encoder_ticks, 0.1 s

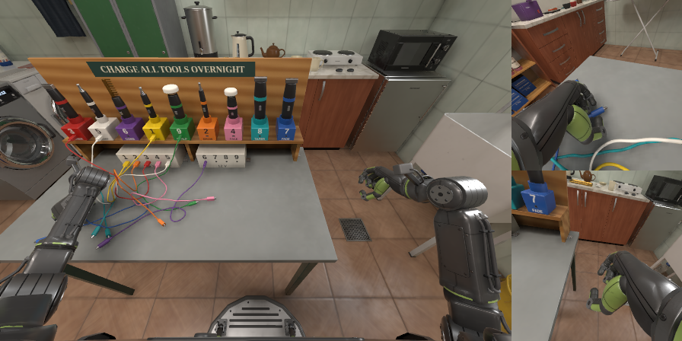R joints 4 36 20 121 50 -84 32, 448 -337 114, 17 42 -89, 96 -28 5, 17, tips 17 25 107, 17 69 107, 6 44 74, -10 40 66, -21 39 60. L joints 24 45 -6 75 -3 -103 130, 427 638 8, 29 36 -89, 74 -68 -3, 13, tips 17 -27 106, 17 -67 108, 7 -43 74, -10 -41 66, -22 -39 60. Torso joints 386. Base. Head 0 46. Camera 102 1 556, 70 0 -72, 0 -100 0
2099,2462,2276,3429,2619,1094,2414,17,17,25,107,17,69,107,6,44,74,-10,40,66,-21,39,60,2317,2556,1977,2896,2010,873,3531,13,17,-27,106,17,-67,108,7,-43,74,-10,-41,66,-22,-39,60,386,0,0,2048,2048,2570

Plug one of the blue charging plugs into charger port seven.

2099,2462,2276,3429,2619,1094,2414,17,17,25,107,17,69,107,6,44,74,-10,40,66,-22,40,59,2312,2548,1976,2880,2005,891,3539,13,17,-27,107,17,-67,108,7,-43,74,-10,-41,66,-22,-39,60,386,0,0,2048,2047,2569
